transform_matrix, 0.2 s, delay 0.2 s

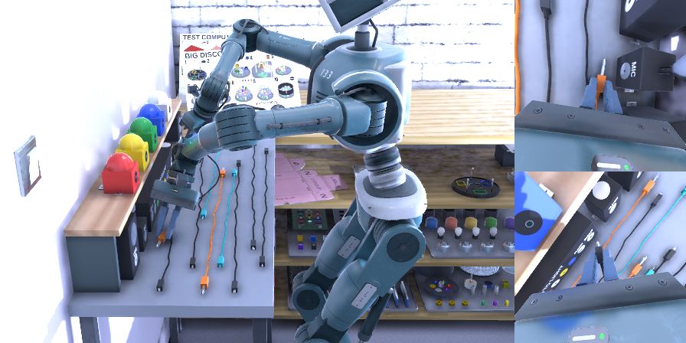R 494 -144 120, 39 -34 -86, -66 -75 0, 12. L 525 227 20, 29 47 -84, 96 -15 24, 14. Base. Camera 271 1647 780, 1 -92 -39, -100 -1 -1
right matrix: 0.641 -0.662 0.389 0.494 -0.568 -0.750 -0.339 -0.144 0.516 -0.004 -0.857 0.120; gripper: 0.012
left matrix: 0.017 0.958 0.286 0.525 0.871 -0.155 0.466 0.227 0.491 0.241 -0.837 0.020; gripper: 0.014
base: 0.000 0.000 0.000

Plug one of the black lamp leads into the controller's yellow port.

right matrix: 0.784 -0.401 0.474 0.495 -0.344 -0.916 -0.205 -0.094 0.516 -0.002 -0.856 0.096; gripper: 0.000
left matrix: 0.019 0.959 0.283 0.525 0.872 -0.154 0.465 0.227 0.490 0.238 -0.839 0.017; gripper: 0.000
